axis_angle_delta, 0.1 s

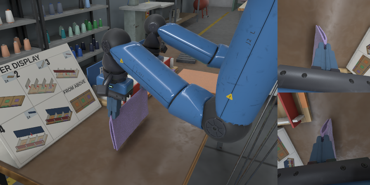R 478 -107 142, 14 7 -99, -99 -2 -14, 4. L 473 113 143, 14 -7 -99, 99 2 14, 4. Base. Camera 105 651 527, 42 -80 -44, -89 -46 -1

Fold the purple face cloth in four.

right position: 0.0 0.0 0.0; rotation: -0.15 -0.97 0.18 0.1; gripper: 0.1
left position: 0.0 0.0 0.0; rotation: 0.25 -0.96 0.14 0.1; gripper: 0.1
base: 0.0 0.0 0.0
